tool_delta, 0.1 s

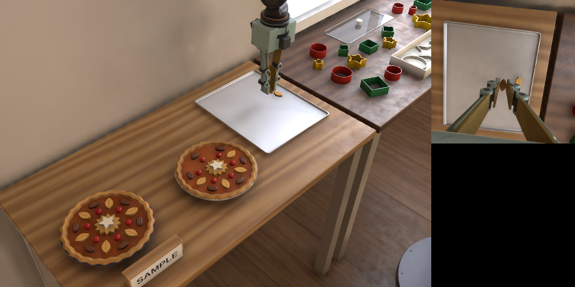R 176 927 1319, 0 100 0, 77 0 64, 19. Camera 998, 0 67 74, 100 1 0

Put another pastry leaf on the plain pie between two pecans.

R488456474499499505498
